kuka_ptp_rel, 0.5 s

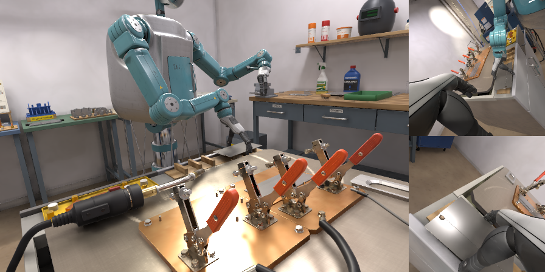R joints 30 7 -70 95 -2 -100 94, 363 -11 802, -13 7 -99, 88 -45 -15, 96, tips 16 14 127, 22 127 111, 5 125 114. L joints 24 49 -7 102 93 -86 -55, 424 284 1007, 4 -17 -98, -24 96 -18, 96, tips 15 12 123, 21 -106 124, 4 -106 125. Torso joints 372. Base. Camera 670 -1003 1119, -40 88 -24, 92 40 -6

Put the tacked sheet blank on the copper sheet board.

R: PTP_REL {A1 0.55, A2 0.05, A3 0.84, A4 3.13, A5 0.42, A6 -3.24, A7 -0.97}
R: GRIP(81.6)
